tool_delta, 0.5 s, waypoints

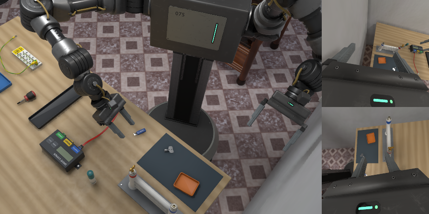R -80 971 559, 57 75 -33, -50 0 -86, 52. L 349 798 449, -53 60 -59, -74 0 67, 110. Camera 1270, 4 83 56, 100 -4 0

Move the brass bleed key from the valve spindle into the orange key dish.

R487566590489492514500 L500500500500500500500
